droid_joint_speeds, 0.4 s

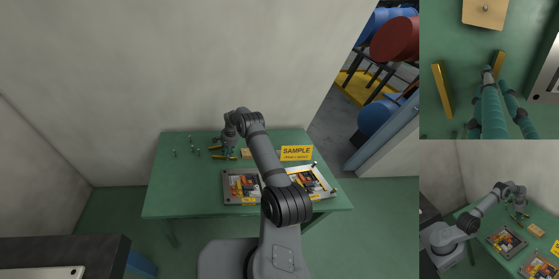R joints 19 -28 74 57 -15 57 31, 685 26 858, -1 0 -100, -60 -80 0, 38. Torso joints 860. Base. Camera 20 165 1695, 70 -3 -72, -4 -100 0

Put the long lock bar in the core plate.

[0.00, 0.00, 0.00, 0.00, 0.00, 0.00, 0.00, 0.92, 0.000, 0.000, 0.000, 0.000]
